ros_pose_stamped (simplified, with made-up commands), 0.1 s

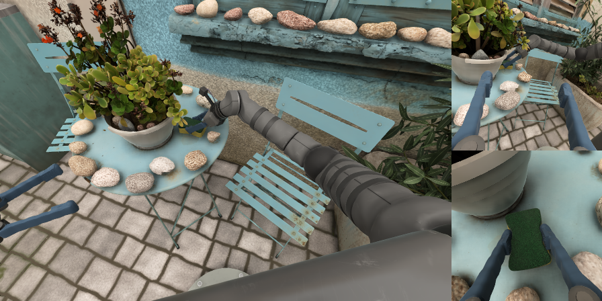R 712 -11 827, 40 63 -66, 84 -54 0, 51. L 385 310 1005, 49 -86 -14, -86 -51 8, 124. Camera 93 -16 1420, 60 -13 -79, -21 -98 0
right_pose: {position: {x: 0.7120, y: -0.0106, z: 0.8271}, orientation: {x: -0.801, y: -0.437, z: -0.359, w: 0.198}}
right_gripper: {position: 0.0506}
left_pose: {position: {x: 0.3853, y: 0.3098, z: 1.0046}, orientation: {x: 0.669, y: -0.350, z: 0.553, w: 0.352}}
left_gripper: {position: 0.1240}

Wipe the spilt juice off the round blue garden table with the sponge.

right_pose: {position: {x: 0.7369, y: -0.0130, z: 0.8340}, orientation: {x: -0.802, y: -0.432, z: -0.363, w: 0.196}}
right_gripper: {position: 0.0498}
left_pose: {position: {x: 0.3852, y: 0.3099, z: 1.0045}, orientation: {x: 0.669, y: -0.350, z: 0.553, w: 0.352}}
